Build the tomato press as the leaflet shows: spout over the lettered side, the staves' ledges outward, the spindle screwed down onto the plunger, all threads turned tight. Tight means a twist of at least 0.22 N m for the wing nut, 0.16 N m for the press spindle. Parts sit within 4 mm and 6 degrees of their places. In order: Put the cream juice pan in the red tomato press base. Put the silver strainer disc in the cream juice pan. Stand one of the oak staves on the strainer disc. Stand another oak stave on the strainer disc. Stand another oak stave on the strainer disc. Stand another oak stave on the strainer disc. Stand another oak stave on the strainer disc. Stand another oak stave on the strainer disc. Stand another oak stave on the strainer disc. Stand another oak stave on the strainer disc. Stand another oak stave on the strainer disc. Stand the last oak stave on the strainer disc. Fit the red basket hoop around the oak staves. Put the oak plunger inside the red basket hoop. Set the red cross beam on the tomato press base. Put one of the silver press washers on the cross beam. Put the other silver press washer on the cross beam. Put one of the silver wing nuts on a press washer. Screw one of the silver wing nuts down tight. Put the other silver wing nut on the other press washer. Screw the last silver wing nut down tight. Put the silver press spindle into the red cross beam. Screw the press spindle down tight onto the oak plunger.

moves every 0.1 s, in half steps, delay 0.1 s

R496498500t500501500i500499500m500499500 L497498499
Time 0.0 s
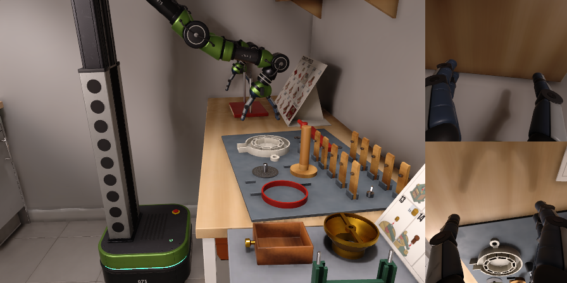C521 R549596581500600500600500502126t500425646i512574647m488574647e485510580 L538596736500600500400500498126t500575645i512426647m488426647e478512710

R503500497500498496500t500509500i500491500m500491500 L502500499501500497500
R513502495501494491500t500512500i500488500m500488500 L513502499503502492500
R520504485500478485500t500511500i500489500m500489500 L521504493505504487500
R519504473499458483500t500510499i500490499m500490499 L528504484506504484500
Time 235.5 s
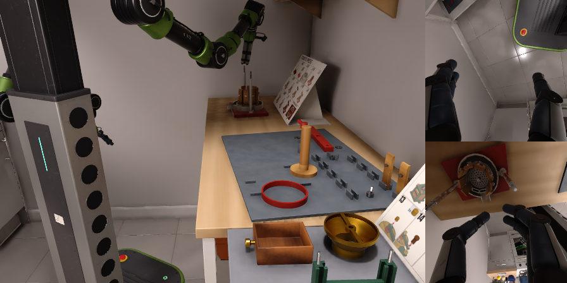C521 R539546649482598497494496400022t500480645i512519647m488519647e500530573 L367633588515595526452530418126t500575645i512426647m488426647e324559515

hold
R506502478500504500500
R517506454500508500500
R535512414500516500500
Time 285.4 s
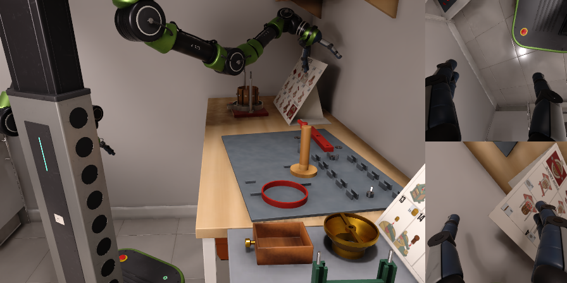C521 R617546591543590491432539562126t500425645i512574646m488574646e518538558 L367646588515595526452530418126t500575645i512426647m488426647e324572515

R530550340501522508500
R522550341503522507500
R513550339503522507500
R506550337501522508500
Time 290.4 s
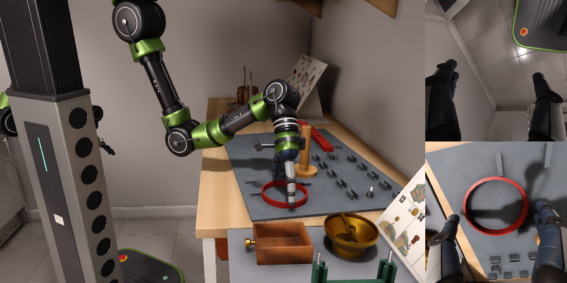C521 R547603441500600500497500600126t500425645i512574646m488574646e478585494 L367646588515595526452530418126t500575645i512426647m488426647e324572515

R498510501
R498504501
hold
hold
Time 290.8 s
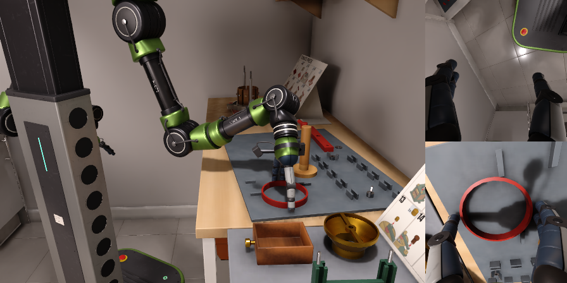C521 R547606441500600500497500600126t500425645i512574646m488574646e476586495 L367646588515595526452530418126t500575645i512426647m488426647e324572515

hold
Rt500506500i500495500m500494500
hold
Rt500506500i500495500m500495500
Rt500505500i500496500m500495500
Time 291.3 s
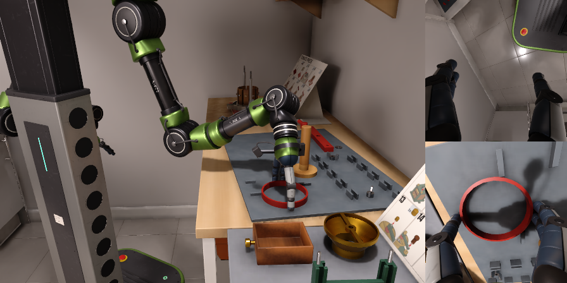C521 R547606441500600500497500600120t500431645i512569647m488568647e476586495 L367646588515595526452530418126t500575645i512426647m488426647e324572515

Rt500506500i500495500m500495500
Rt500501500i500496500m500495500
Rt500503501i500499501m500498501
Rt500509503i500495502m500494502
Rt500516503i500491502m500490502
Rt500516502i500489502m500488502
R499494503t500515502i500489502m500487502
R501486502i500488502
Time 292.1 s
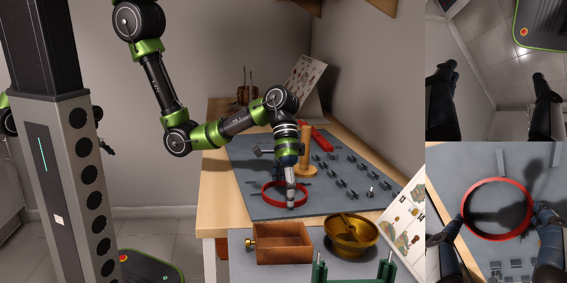C521 R547606441500600500497500600113t500436645i512566647m488566646e476586495 L367646588515595526452530418126t500575645i512426647m488426647e324572515

R514474507499498498500
R536464518499492498500
R568458523496484495500
R600452526491480493500
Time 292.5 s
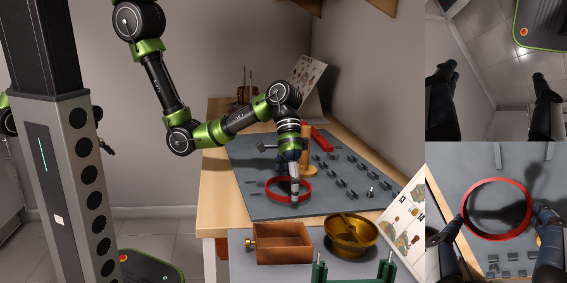C521 R553601443501600499493501600113t500436645i512566647m488566646e481584494 L367646588515595526452530418126t500575645i512426647m488426647e324572515

R625448528487476490500
R634442535488476488500
R631442554492476486500
R623444581497474488500
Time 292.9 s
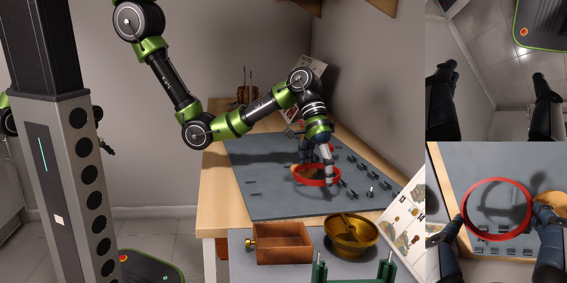C521 R572594448507600494481508598113t500436645i512566647m488566646e491580493 L367646588515595526452530418126t500575645i512426647m488426647e324572515

R611450605501470491500
R598452626502466495500
R586456638501464497500
R574458647499464498500
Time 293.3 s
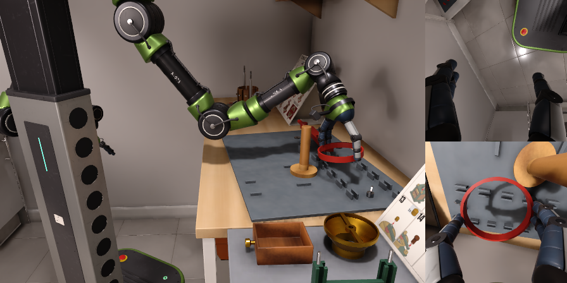C521 R592585466512599495465509593113t500436645i512566647m488566646e503573498 L367646588515595526452530418126t500575645i512426647m488426647e324572515

R566462652498464501500
R557462656498462501500
R547462658497462503500
R539460659496462502500
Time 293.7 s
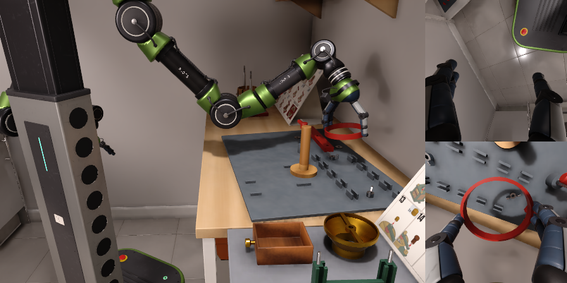C521 R604579492512599496445510583113t500436645i512566647m488566646e511568507 L367646588515595526452530418126t500575645i512426647m488426647e324572515

R529460663496464502500
R523460664496464502500
R515458665499464503500
R506460664497464503500
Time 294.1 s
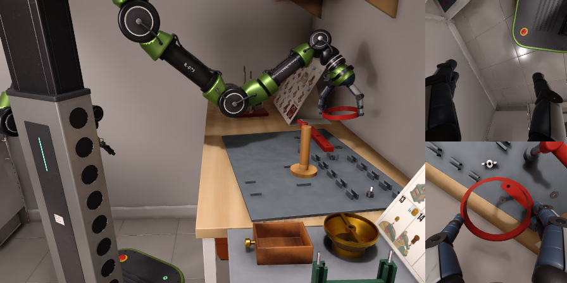C521 R609573520511599496428511569113t500436645i512566647m488566646e516562519 L367646588515595526452530418126t500575645i512426647m488426647e324572515

R495458665496464502500
R488458663496464502500
R479458663496464500500
R471460664496464502500
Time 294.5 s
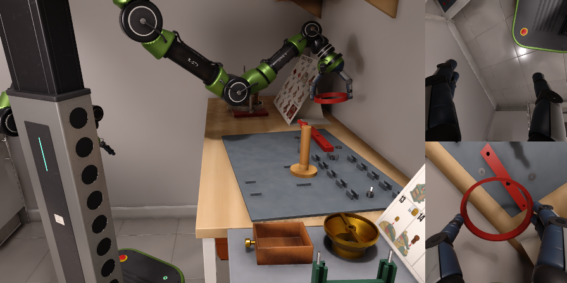C521 R609566552510599496413511549113t500436645i512566647m488566646e518554536 L367646588515595526452530418126t500575645i512426647m488426647e324572515

R463458661494464500500
R456458659494464500500
R448456656496464500500
R442458657497466499500
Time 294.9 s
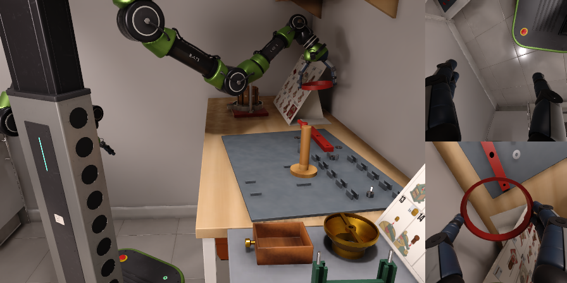C521 R604560577511599494406512531113t500436645i512566647m488566646e516550546 L367646588515595526452530418126t500575645i512426647m488426647e324572515

R439462654501468497500
R437470654505470496500
R436482653507472497500
R432496654510476498500
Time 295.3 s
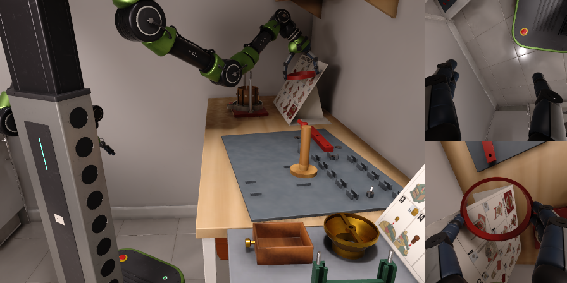C521 R593554607513599497401513511113t500436645i512566647m488566646e510544562 L367646588515595526452530418126t500575645i512426647m488426647e324572515

R426510650511480500500
R420520644512484502500
R410528637509488505500
R400534629505490507500
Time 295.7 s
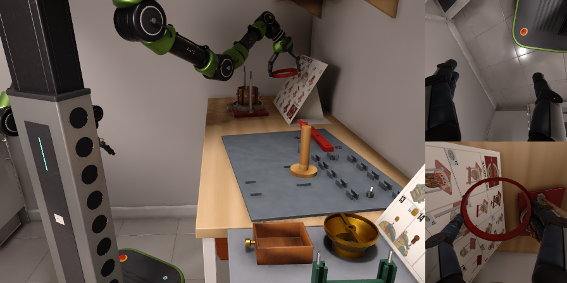C521 R582557630513599503401513502113t500436645i512566647m488566646e505541569 L367646588515595526452530418126t500575645i512426647m488426647e324572515

R392540619502494510500
R383548610500496511500
R380554598498498512500
R381558584494498511500
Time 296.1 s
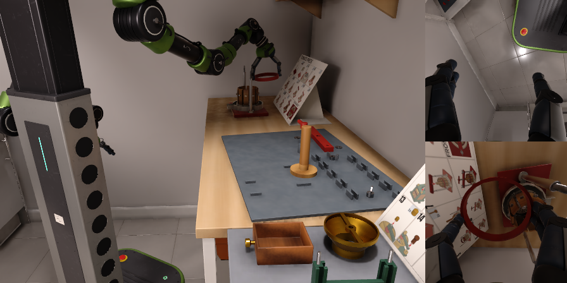C521 R563565651507600504400507498113t500436645i512566647m488566646e497537579 L367646588515595526452530418126t500575645i512426647m488426647e324572515

R395556566493500509500
R417542546494500507500
R447526524496500506500
R473512509
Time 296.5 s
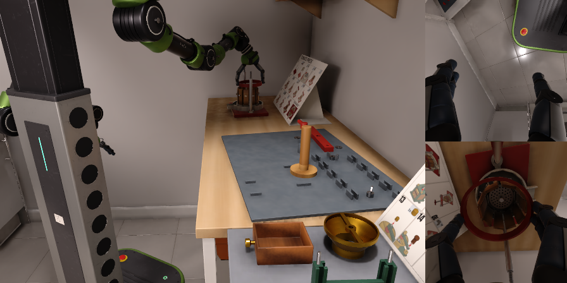C521 R546574663502600500400502498113t500436645i512566647m488566646e489533586 L367646588515595526452530418126t500575645i512426647m488426647e324572515

hold
R497498499
hold
hold
hold
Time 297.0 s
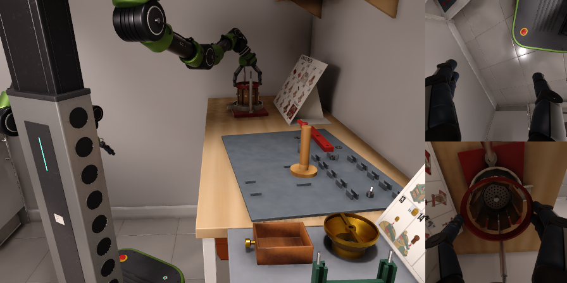C521 R544576663500600500400500498113t500436645i512566647m488566646e488532587 L367646588515595526452530418126t500575645i512426647m488426647e324572515

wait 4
R500496494
Rt500513503m500486503
hold
hold
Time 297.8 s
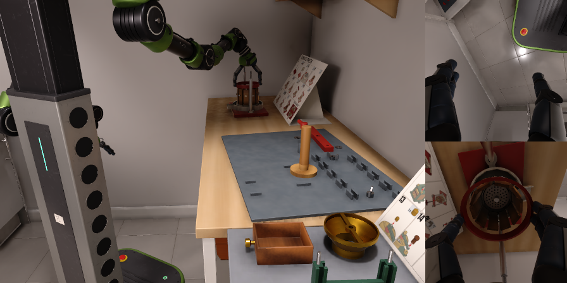C521 R544575663500600500400500498113t500435646i512565647m488565647e488533586 L367646588515595526452530418126t500575645i512426647m488426647e324572515

hold
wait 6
R499502498502500499500
R499506498
R499514498504502498500
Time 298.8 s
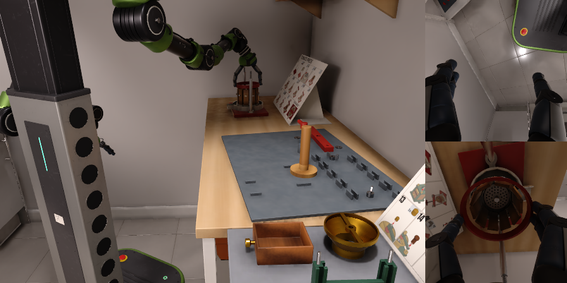C521 R544576663500600500400500498113t500435646i512565647m488565647e488533586 L367646588515595526452530418126t500575645i512426647m488426647e324572515

R498516496
R498516496
R498512496
hold
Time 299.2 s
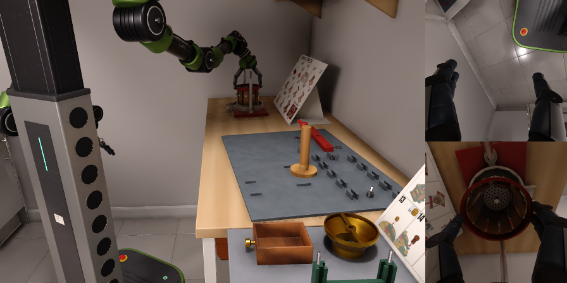C521 R544579663501600502400501499113t500435646i512565647m488565647e487535585 L367646588515595526452530418126t500575645i512426647m488426647e324572515

hold
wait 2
R499502498
R499506498
R499514498
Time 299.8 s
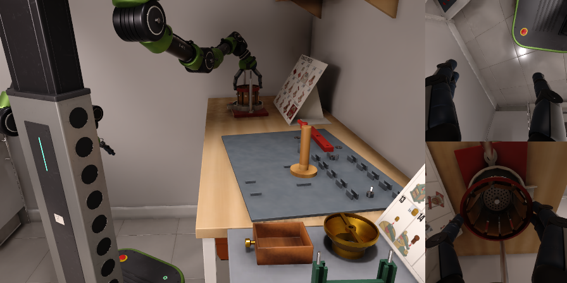C521 R544580663501600501400501499113t500435646i512565647m488565647e487536585 L367646588515595526452530418126t500575645i512426647m488426647e324572515

R499518498
R499518498
R498514496
hold
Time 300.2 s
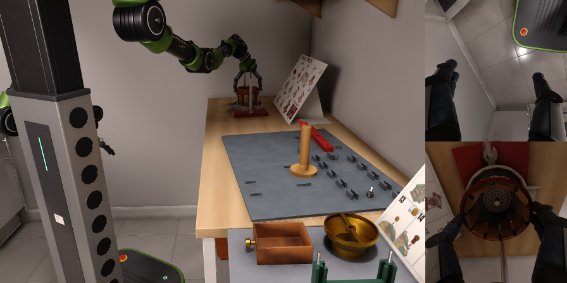C521 R544583663501600502400501499113t500435646i512565647m488565647e487536585 L367646588515595526452530418126t500575645i512426647m488426647e324572515

hold
hold
R499500498t500507501i500494501m500494501
Rt500501500i500500501m500500501
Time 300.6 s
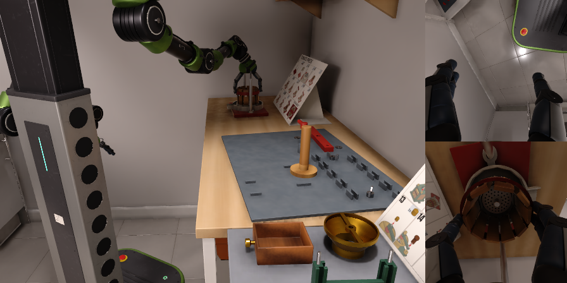C521 R544584663501600502400501499113t500435646i512565647m488565647e487536585 L367646588515595526452530418126t500575645i512426647m488426647e324572515

Rt500498500i500502500m500502500
Rt500497500i500503500m500502500
Rt500496500i500503500m500503500
Rt500493500i500506500m500506500
hold
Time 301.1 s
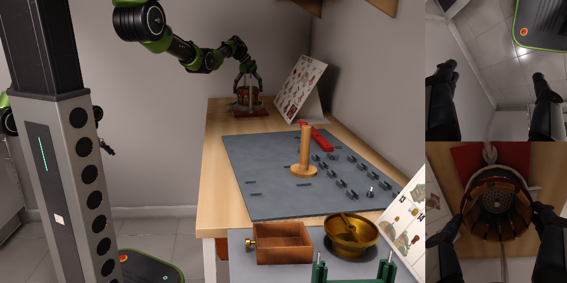C521 R544584663501600502400501499120t500431645i512569647m488568647e487536585 L367646588515595526452530418126t500575645i512426647m488426647e324572515

hold
Rm500501500
hold
R499492498
R499482498
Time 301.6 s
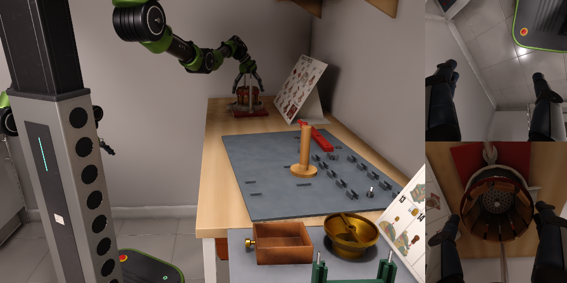C521 R544584663501600502400501499126t500425645i512574647m488574646e487536585 L367646588515595526452530418126t500575645i512426647m488426647e324572515

R499464498
R497444497
R497438497
R497444499
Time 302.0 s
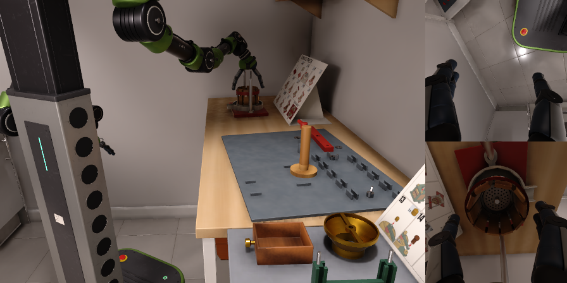C521 R544577663501600502400501499126t500425645i512574647m488574646e487535586 L367646588515595526452530418126t500575645i512426647m488426647e324572515

R499462498
R499478498
hold
hold
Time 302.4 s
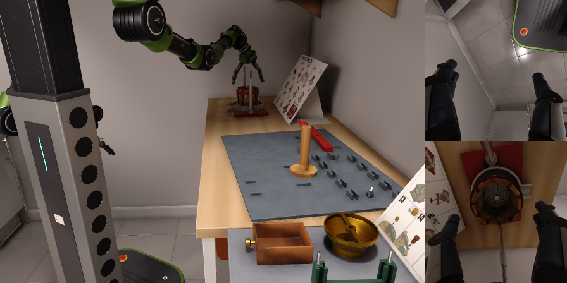C521 R544572663501600502400501499126t500425645i512574647m488574646e488533586 L367646588515595526452530418126t500575645i512426647m488426647e324572515

hold
R501498487t500505500i500496500m500496500
R504498472503502501500t500513500i500488500m500488500
R509498444503504501500m500488500
R512496419504506500500t500511500i500490500m500489500
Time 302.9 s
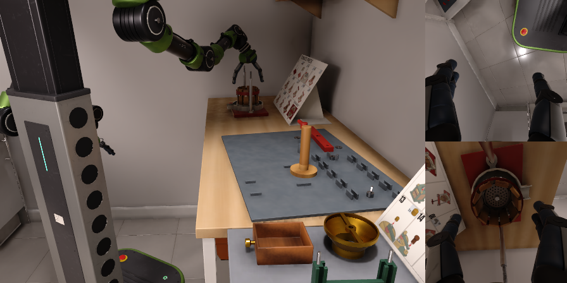C521 R545572661501600502400501499115t500434646i512566647m488566647e488538584 L367646588515595526452530418126t500575645i512426647m488426647e324572515

R516494389504508498500t500512500i500489500m500489500
R517494369504510498500t500512500i500489500m500489500
R520492351504512498500t500512500i500489500m500489500
R520492340504512500500t500512500i500489500m500489500
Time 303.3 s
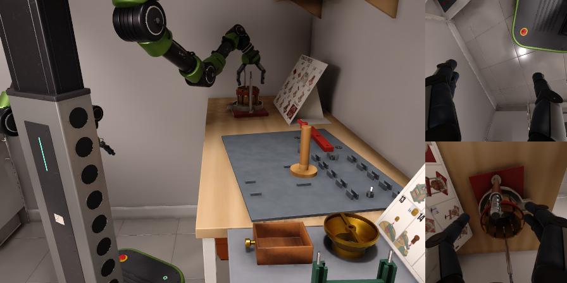C521 R547571642502600505400502504088t500448646i512553647m488553647e488555572 L367646588515595526452530418126t500575645i512426647m488426647e324572515

R521492333504514500500t500512500i500489500m500489500
R521492328504514500500t500512500i500489500m500488500
R521492327504514500500t500511500i500489500m500488500
R521492327504514500500t500505500i500489500m500490500
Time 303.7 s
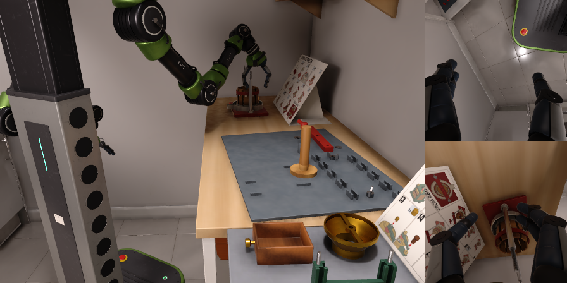C521 R551570614503600509401502512061t500462646i512540647m488540647e489568556 L367646588515595526452530418126t500575645i512426647m488426647e324572515

R521492328504514498500t500504500i500495500m500495500
R521492328504514498500t500501500i500499500m500499500
R521492328504514498500t500507499i500497499m500496499
R521492328504514498500t500502500m500498500
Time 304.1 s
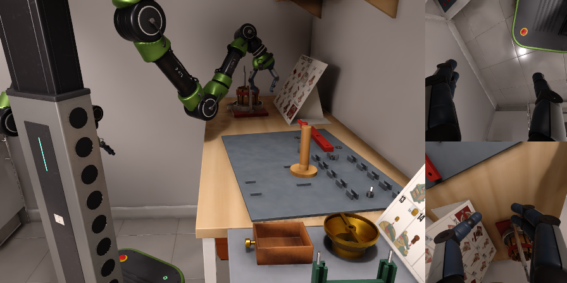C521 R554569588504599512402502519050t500466646i512534647m488533647e489574545 L367646588515595526452530418126t500575645i512426647m488426647e324572515

R521492328504514500500t500505499i500495499m500496499
R521492328506514500500t500498500i500499500m500500501
R521492328506514498500m500501500
R520492329506514498500m500501500
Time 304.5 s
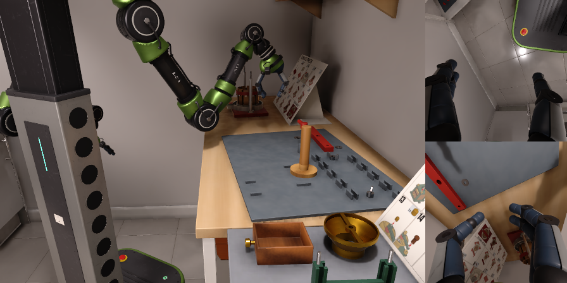C521 R558567559506599515404501527042t500471645i512530646m488530646e489579530 L367646588515595526452530418126t500575645i512426647m488426647e324572515

R520492329504512498500
R518490332504512498500
R520490331504514498500
R520490331506514498500
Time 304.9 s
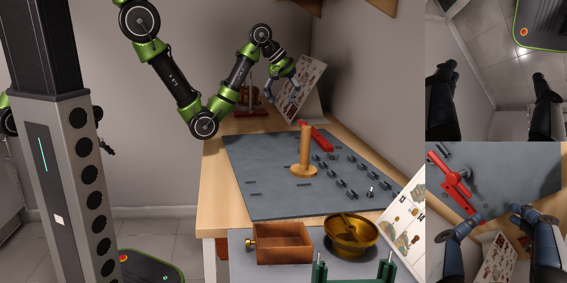C521 R562566530508598518406501534045t500468645i512531646m488531646e491581516 L367646588515595526452530418126t500575645i512426647m488426647e324572515

R520492331506514498500
R518492332506514498500
R519492338506514498500
R516492348504512498500
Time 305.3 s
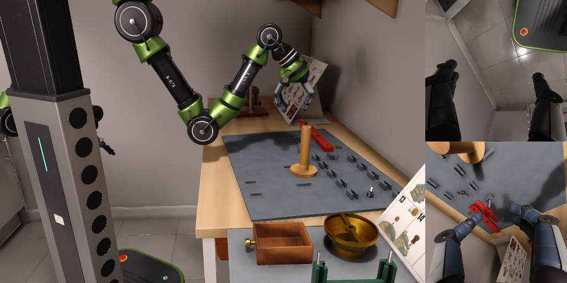C521 R566565501510597521409501542045t500468645i512531646m488531646e493580503 L367646588515595526452530418126t500575645i512426647m488426647e324572515

R512492378504510498500
R507494413
R502496454
R499496481499502498500
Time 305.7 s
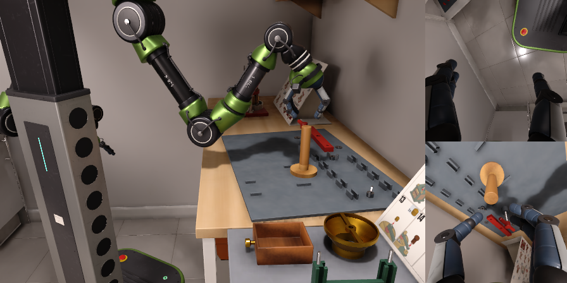C521 R569564478512596523412500548045t500468645i512531646m488531646e495577492 L367646588515595526452530418126t500575645i512426647m488426647e324572515

hold
hold
hold
hold
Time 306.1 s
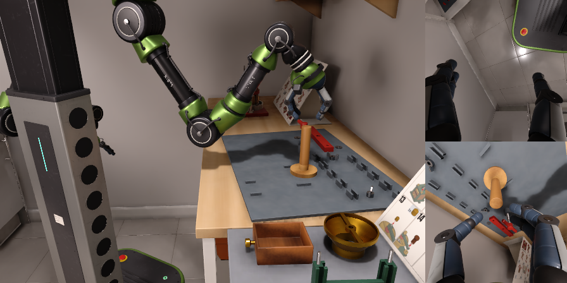C521 R569564475513596523412500548045t500468645i512531646m488531646e495577491 L367646588515595526452530418126t500575645i512426647m488426647e324572515

hold
R497500503
R498500505
hold
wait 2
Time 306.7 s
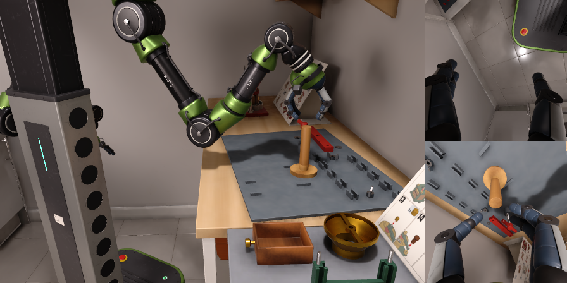C521 R569564476513596523412500548045t500468645i512531646m488531646e495577491 L367646588515595526452530418126t500575645i512426647m488426647e324572515

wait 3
R497506499
R497518497
R498532496
R498542496499500503500
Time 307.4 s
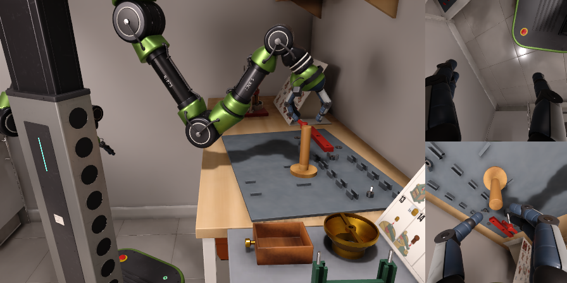C521 R569567475513596523412500548045t500468645i512531646m488531646e493578491 L367646588515595526452530418126t500575645i512426647m488426647e324572515

R498544496
R497540499
R497530499
R497520499
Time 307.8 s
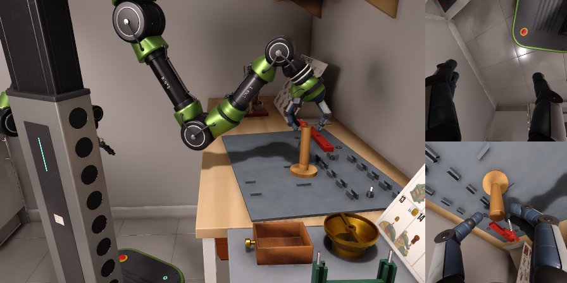C521 R569573475512597523412499548045t500468645i512531646m488531646e490580493 L367646588515595526452530418126t500575645i512426647m488426647e324572515

hold
R498504501
hold
hold
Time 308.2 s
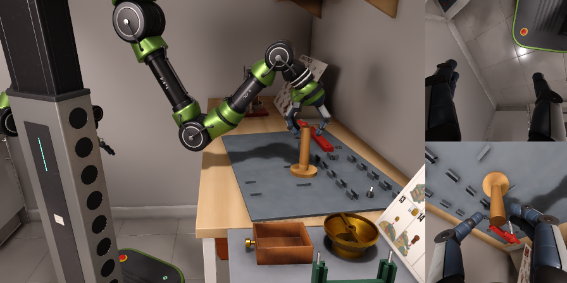C521 R569575475512597522412500548045t500468645i512531646m488531646e489581493 L367646588515595526452530418126t500575645i512426647m488426647e324572515

hold
Rt500504500i500496500m500496500
Rm500495500
Rt500505500i500495500
Rt500505500i500496500m500495500
Rt500504500i500496500m500495500
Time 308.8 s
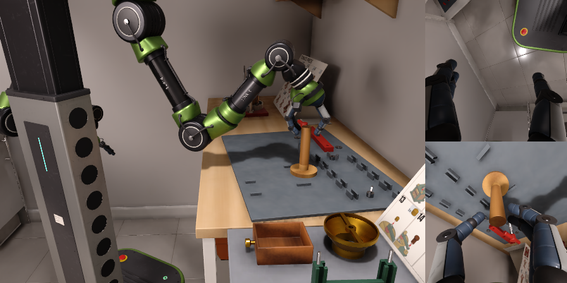C521 R569575475512597522412500548038t500472645i512527646m488527646e489581493 L367646588515595526452530418126t500575645i512426647m488426647e324572515

Rt500504500i500496500
Rt500504500i500496500m500495500
Rt500504500i500496500m500496500
Rt500504500i500496500m500496500
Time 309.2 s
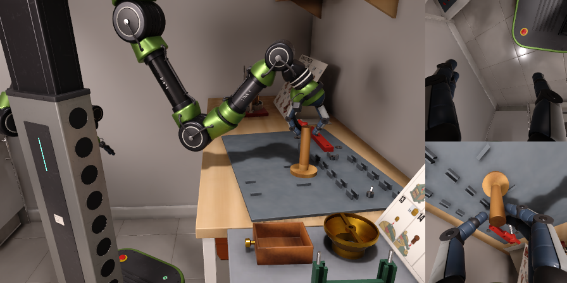C521 R569575475512597522412500548028t500477645i512522646m488522646e489581493 L367646588515595526452530418126t500575645i512426647m488426647e324572515

Rt500504500i500496500m500495500
Rt500504500i500496500m500500501
Rt500500501i500501500m500499500
Rt500511495i500492497m500490496
Rt500522489i500483493m500481492
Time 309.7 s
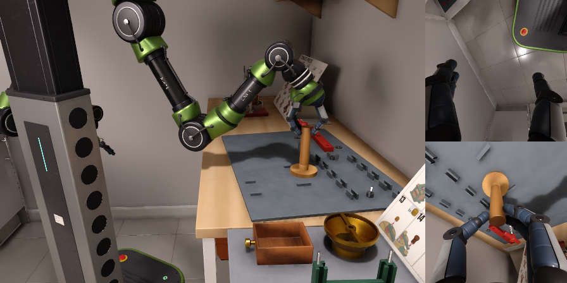C521 R569575475512597522412500548022t500480646i512520647m488520647e489581493 L367646588515595526452530418126t500575645i512426647m488426647e324572515

R498496501t500527486i500479491m500478490
R499488503i500479491
R501478508501500497500t500524488m500478491
R511464526499496492500i500478491
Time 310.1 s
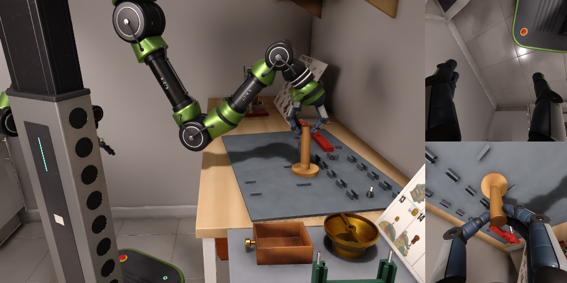C521 R569575475512597522412499548018t500483644i512518646m488518646e489580493 L367646588515595526452530418126t500575645i512426647m488426647e324572515

R523452551498494486500
R536442587497490477500t500525487i500477491m500476490
R548438619498486470500t500527486i500476490m500475489
R548436640498480470500
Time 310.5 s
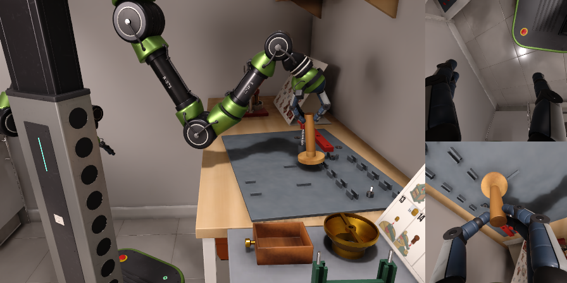C521 R574567485520596522411508545017t500483644i512518646m488518646e492579495 L367646588515595526452530418126t500575645i512426647m488426647e324572515

R547436649499478472500
R541438654501478476500
R535440657500476478500
R528440660499476483500
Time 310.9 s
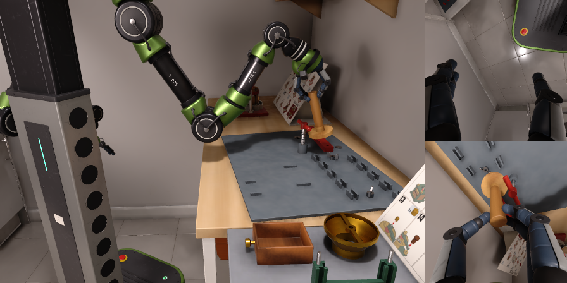C521 R584555514533591525408524531017t500483644i512518646m488518646e497577507 L367646588515595526452530418126t500575645i512426647m488426647e324572515

R520442661498474486500
R514444663500474489500
R508448664499474492500
R502452664498474494500
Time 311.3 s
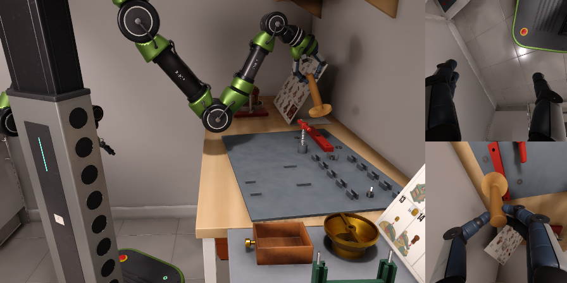C521 R587546542535589529406531517017t500483644i512518646m488518646e504572520 L367646588515595526452530418126t500575645i512426647m488426647e324572515

R495454665497474497500
R487458666497474499500
R481460666497474503500
R474464667497474503500
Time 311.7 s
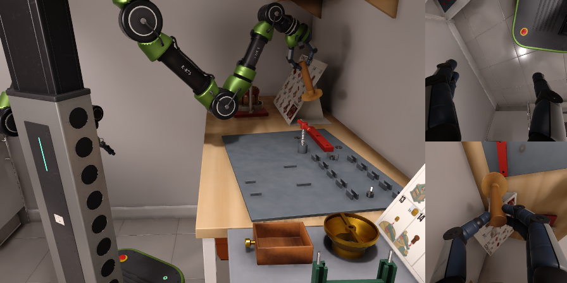C521 R587540567531590531405532503017t500483644i512518646m488518646e507567530 L367646588515595526452530418126t500575645i512426647m488426647e324572515

R469466665496472506500
R461472666496472506500
R456474664495474509500
R449480662494474511500
